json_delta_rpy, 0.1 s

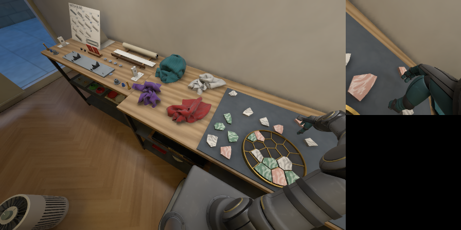R 594 -200 78, 0 -4 -100, 97 -25 1, 57, tips 12 4 104, 18 74 105, 3 74 105. Base. Camera 1 195 636, 49 29 -82, 51 -86 0

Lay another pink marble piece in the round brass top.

{"arm": {"position": {"x": 22.1, "y": -8.3, "z": -3.3}, "rotation": {"roll": 0.1, "pitch": -1.0, "yaw": -5.0}}}
